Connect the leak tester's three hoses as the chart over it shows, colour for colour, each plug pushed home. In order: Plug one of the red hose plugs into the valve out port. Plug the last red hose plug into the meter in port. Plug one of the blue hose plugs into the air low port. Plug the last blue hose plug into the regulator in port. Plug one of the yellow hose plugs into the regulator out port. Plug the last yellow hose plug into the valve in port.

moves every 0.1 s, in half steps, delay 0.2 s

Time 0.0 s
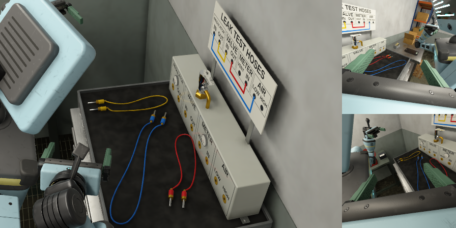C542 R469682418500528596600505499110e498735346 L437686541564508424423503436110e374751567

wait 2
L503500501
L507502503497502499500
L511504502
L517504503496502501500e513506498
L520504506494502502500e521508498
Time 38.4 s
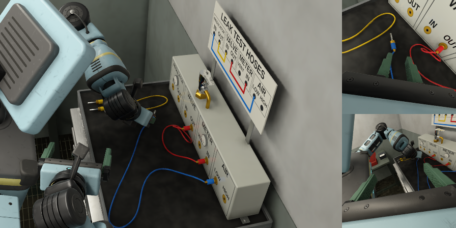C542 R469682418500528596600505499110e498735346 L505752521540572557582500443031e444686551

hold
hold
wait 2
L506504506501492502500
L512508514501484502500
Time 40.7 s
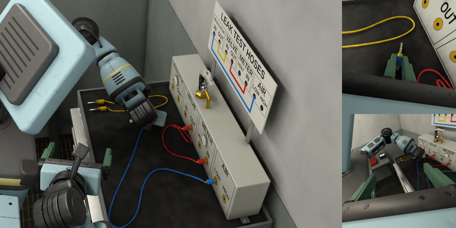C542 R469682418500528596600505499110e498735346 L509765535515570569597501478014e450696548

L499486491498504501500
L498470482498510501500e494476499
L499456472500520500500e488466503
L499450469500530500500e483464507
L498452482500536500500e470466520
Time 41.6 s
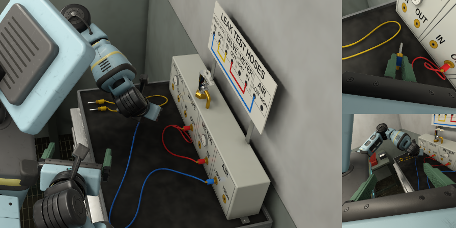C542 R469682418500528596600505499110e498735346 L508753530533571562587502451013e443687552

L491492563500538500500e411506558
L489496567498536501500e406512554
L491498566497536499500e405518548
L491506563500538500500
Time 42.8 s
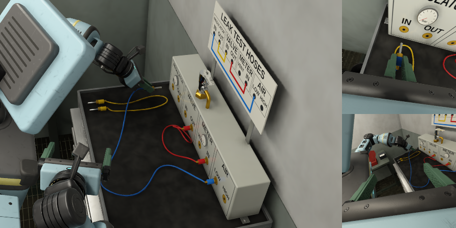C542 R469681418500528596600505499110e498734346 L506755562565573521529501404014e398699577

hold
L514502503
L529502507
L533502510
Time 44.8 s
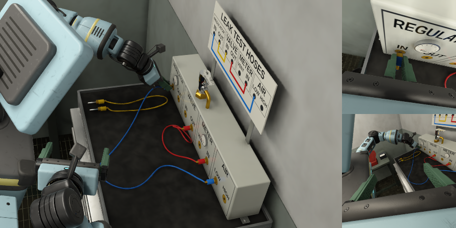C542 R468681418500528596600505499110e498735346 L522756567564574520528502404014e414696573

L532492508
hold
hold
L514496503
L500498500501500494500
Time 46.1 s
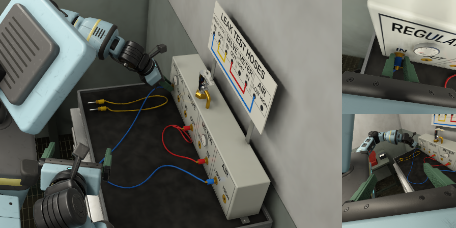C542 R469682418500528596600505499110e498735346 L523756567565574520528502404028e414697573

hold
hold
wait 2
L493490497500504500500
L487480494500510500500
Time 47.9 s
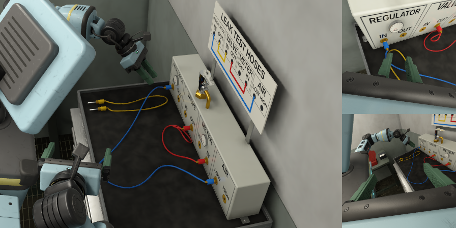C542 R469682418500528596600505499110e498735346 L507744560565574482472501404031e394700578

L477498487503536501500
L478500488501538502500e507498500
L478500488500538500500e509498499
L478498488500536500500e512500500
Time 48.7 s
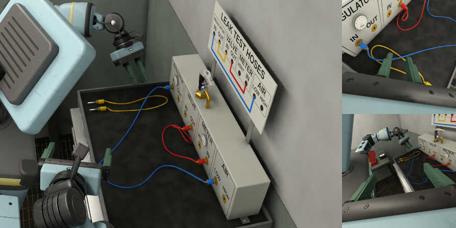C542 R469682418500528596600505499110e498735346 L496744554544574449423501436031e394702578

L480502492500536500500
L480502492500536500500
L481504493501538502500
L481504493501538502500
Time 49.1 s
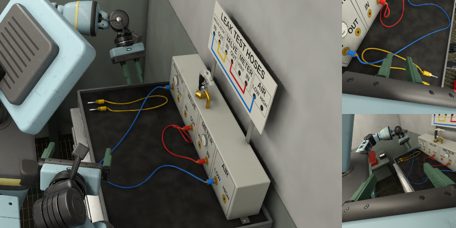C542 R469682418500528596600505499110e498735346 L491744552528574439409501460031e398702577

L481506493500536500500
L481506493502536499500
L482508495503536501500
L482508495501536502500e528494491
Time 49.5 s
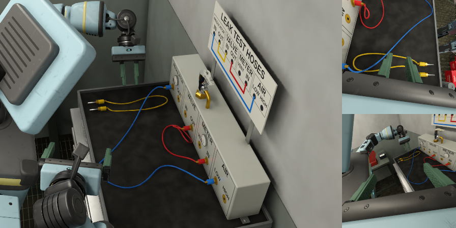C542 R469682418500528596600505499110e498735346 L487745551510574434401501487031e404702576

L482510495500536500500e528494491
L482512498500536500500
L482512498503536501500
L483514497503536501500
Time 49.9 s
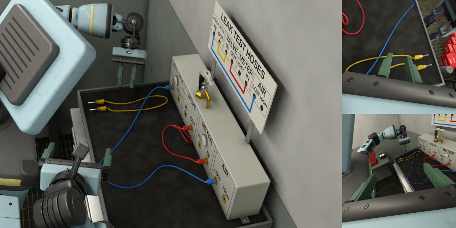C542 R469682418500528596600506499110e498735346 L483747550491575434401501514031e411702575

L484514498500536500500
L484514498500536500500
L486516500503536501500
L487516499503536501500
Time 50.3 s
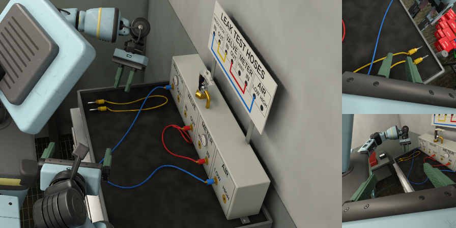C542 R469682418500528596600505499110e498735346 L479749549474575439409501541031e417702573

L488516500502536499500
L488516500500536500500e524498489
L488516500500534500500e524496489
L492514503502530499500
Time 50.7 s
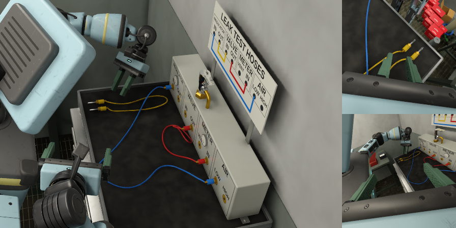C542 R469682418500528596600505499110e498735346 L476753549458576450423501564031e422703570

L494512502502524499500
L496510501501518502500
L498504501
L500502500500502500500
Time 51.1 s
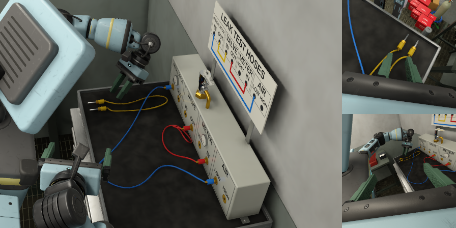C542 R469682418500528596600505499110e498735346 L474756550448576460440501580031e426703568

hold
hold
L494502494500506500500
L485508488500516500500
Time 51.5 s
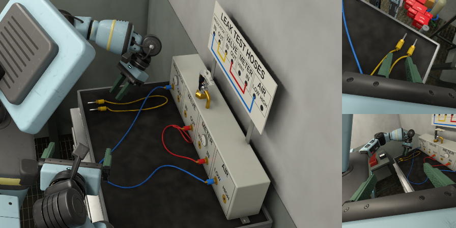C542 R469682418500528596600505499110e498735346 L474757550446576463443500582031e427703568

L475512480500524500500
L470516476500530500500
L472518475500532500500
L475518480500528500500
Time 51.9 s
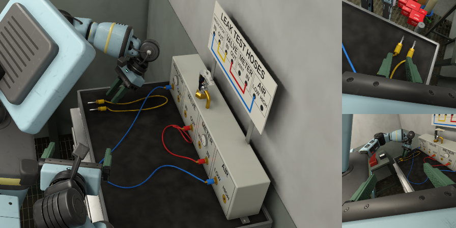C542 R469682418500528596600505499110e498735346 L470758547442576470455500589031e426704568

L481518486500518500500
L483520489500510500500
L487522494
L491522497
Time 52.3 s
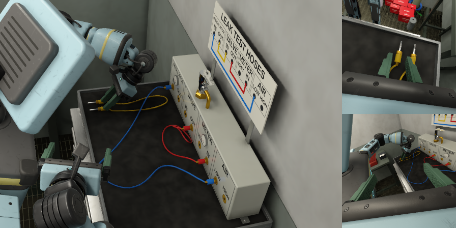C542 R469682418500528596600505499110e498735346 L465762543437576481471500596031e425705569

L493512497
L497504499e500494500
L497504499500500500469
hold
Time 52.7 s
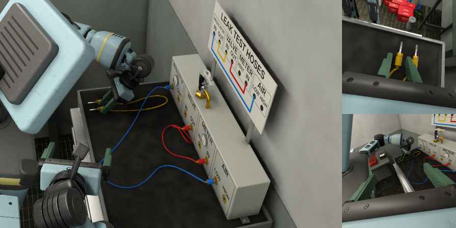C542 R469682418500528596600505499110e498735346 L463766542437576482472500596031e424706570

hold
hold
hold
hold
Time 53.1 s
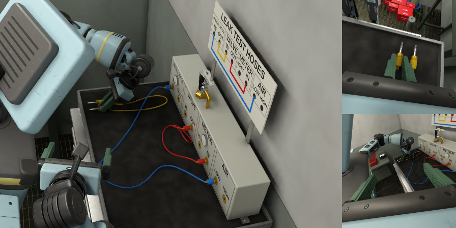C542 R469682418500528596600505499110e498735346 L463766543437576482473500596014e424705570

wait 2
L501494497500494500500
L501484497500488500500
L502472496499480498500
L502468496497474499500
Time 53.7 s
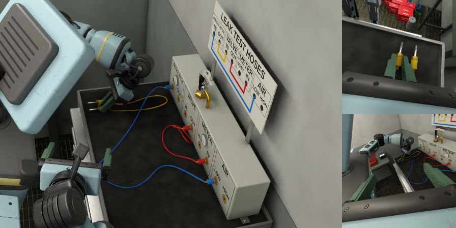C542 R469682418500528596600505499110e498735346 L463765542437576481471500596014e424705570

L504470495498468501500
L504476492500464500500
L505480489500462500500
L505482489498462501500
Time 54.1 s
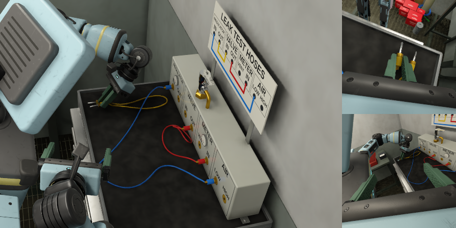C542 R469682418500528596600505499110e498735346 L463759541442576469454500589014e420704571

L507484488498462501500
L508486487500462500500e472492509
L508488487499462498500
L508490487499462498500
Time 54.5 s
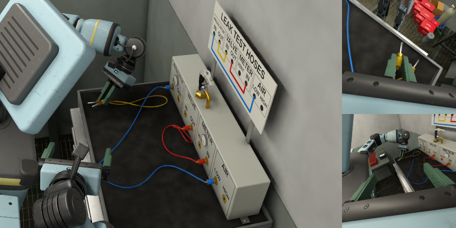C542 R469682418500528596600505499110e498735346 L464755539453576454430500572014e414704574

L508492487500462500500
L510494489500464500500
L512494490498464501500
L515494490498462501500
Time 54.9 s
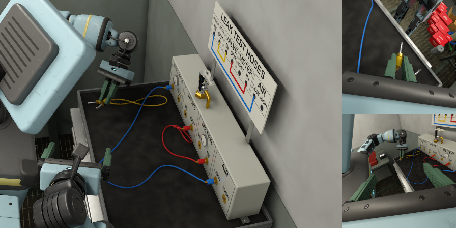C542 R469682418500528596600505499110e498735346 L466753536467576444414501552014e407703576

L516494492499462498500
L518494491499462498500
L519494492500462500500e473496503
L522496493500462500500
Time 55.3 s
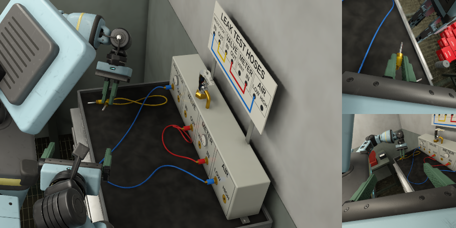C542 R469682418500528596600505499110e498735346 L469752534486576436403501522014e400704577

L523496495500462500500
L522498497500462500500
L523496499500464500500
L522496500499464498500
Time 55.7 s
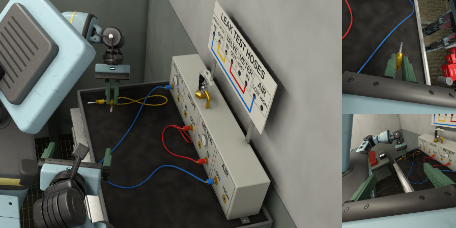C542 R469682418500528596600505499110e498735346 L473751532503576435400501497014e394704578

L521498503500462500500
L523500506500462500500
L524500508500462500500
L525500510500462500500
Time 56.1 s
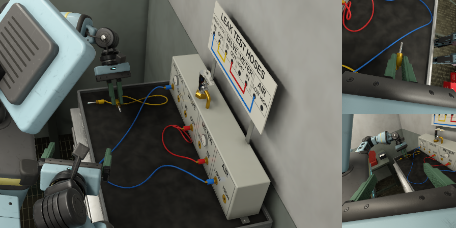C542 R469682418500528596600505499110e498735346 L479750532523576439406501465014e389705578

L529500512500462500500
L532502512500464500500e498492501
L532502512500464500500e504490499
L533500514500462500500e509490499
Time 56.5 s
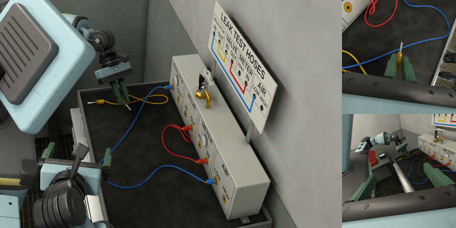C542 R469682418500528596600505499110e498735346 L485750534540576449420501440014e387705578

L536500515500462500500
L536502515500462500500
L536502515500462500500
L534502516500462500500
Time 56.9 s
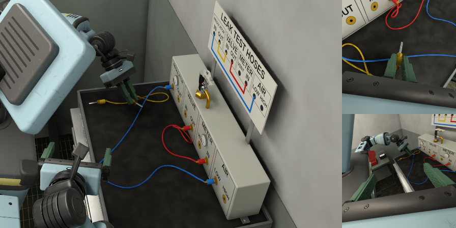C542 R469681418500528596600505499110e498735346 L492751537552576462440502420014e389703578

L533504517498462501500
L530504516498462501500
L530506516500462500500
L527508516500462500500
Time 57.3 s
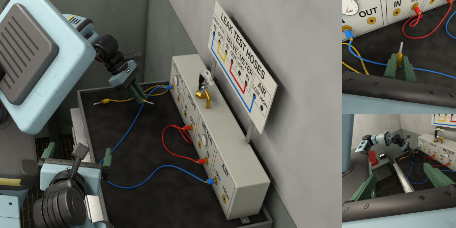C542 R469682418500528596600505499110e498735346 L500751540561576478465501406014e394701578

L525510517500462500500
L524512518500462500500e538488492
L521514517499464503500
L520512516498468501500
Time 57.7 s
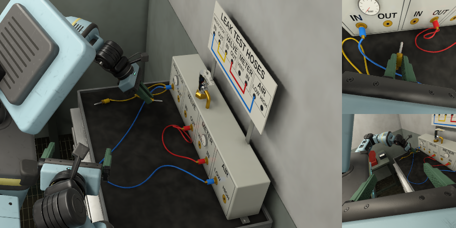C542 R469682418500528596600505499110e498735346 L506753544565576497493502400014e400699577

L516510513500474500500
L508508509500482500500
L505504504500490500500
hold
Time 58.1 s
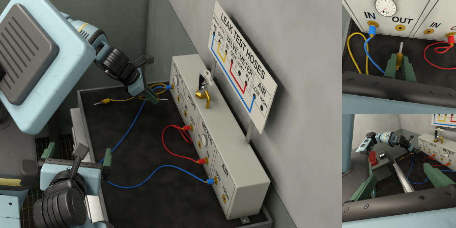C542 R469682418500528596600505499110e498735346 L511756547564576512517501401014e408698575

hold
L498500501
hold
hold
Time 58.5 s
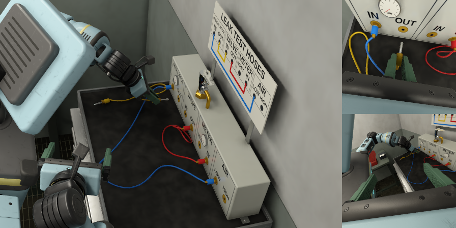C542 R469682418500528596600505499110e498735346 L511756547563576515521502402014e409698574

L511500502501496502500
L522502505499490503500
L528504503499490503500
L527502504500492500500
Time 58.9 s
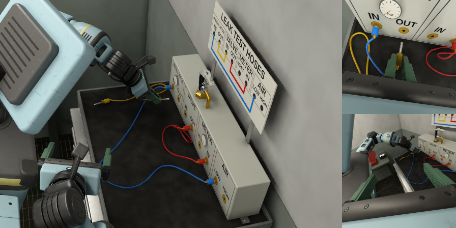C542 R469682418500528596600505499110e498735346 L513756548562577516523502403014e410698574

L522500505500496500500
L520498506
L519498507
L518500505
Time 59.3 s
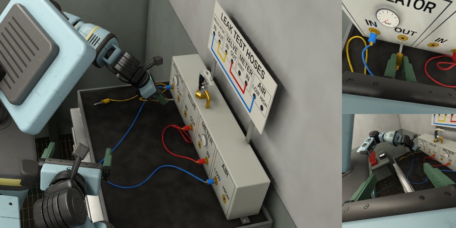C542 R469682418500528596600505499110e498735346 L518757549561577519528502404014e416697572

L518500505e514494493
L519500507e518492491
L520498506
L522498507
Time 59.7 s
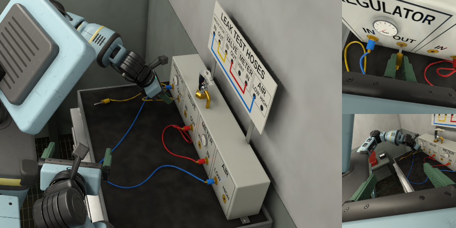C542 R469682418500528596600505499110e498735346 L522757550560577519528502404014e419697571

L524498508501500497500
L524496508
L528496510
L535496513
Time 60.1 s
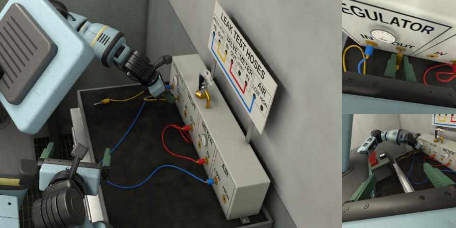C542 R469681418500528596600505499110e498735346 L525757551559578519528502404014e422696569

L540494514502500492500
L541494516
hold
hold
